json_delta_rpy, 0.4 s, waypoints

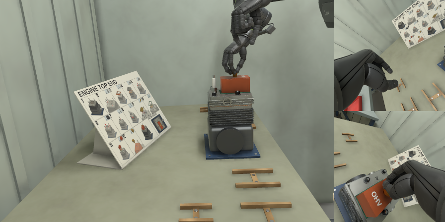R 442 10 1020, 0 1 -100, 91 42 0, 0, tips 21 42 98, 18 49 104, 4 57 105, -11 49 102, -24 52 92. L 454 272 1135, 0 0 -100, -100 0 0, 9, tips 13 -24 104, 13 -55 105, 5 -37 62, -8 -34 56, -18 -33 50. Base. Camera 580 1034 1184, 10 -96 -27, -99 -9 -8

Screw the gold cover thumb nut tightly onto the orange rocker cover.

{"right": {"position": {"x": -1.3, "y": -2.5, "z": 0.5}, "rotation": {"roll": -0.1, "pitch": 0.2, "yaw": -0.2}, "grip": 0.24, "thumb": {"thumb_x": -9.8, "thumb_y": -18.4, "thumb_z": 5.2}, "index": {"index_x": 1.0, "index_y": 3.3, "index_z": 1.0}, "middle": {"middle_x": 0.5, "middle_y": 4.1, "middle_z": 0.5}, "ring": {"ring_x": 0.3, "ring_y": 3.3, "ring_z": 0.2}, "little": {"little_x": 0.0, "little_y": 2.6, "little_z": 0.0}}, "left": {"position": {"x": -0.9, "y": -0.9, "z": 0.7}, "rotation": {"roll": 0.1, "pitch": -0.1, "yaw": 0.0}, "thumb": {"thumb_x": 0.0, "thumb_y": 0.2, "thumb_z": 0.0}, "index": {"index_x": -0.2, "index_y": 0.7, "index_z": 0.0}, "middle": {"middle_x": -0.1, "middle_y": 0.1, "middle_z": 0.0}, "ring": {"ring_x": 0.0, "ring_y": -0.1, "ring_z": 0.0}, "little": {"little_x": 0.1, "little_y": 0.0, "little_z": 0.0}}, "base": {"forward": -0.1, "left": 0.0, "turn_left": 0.0}}
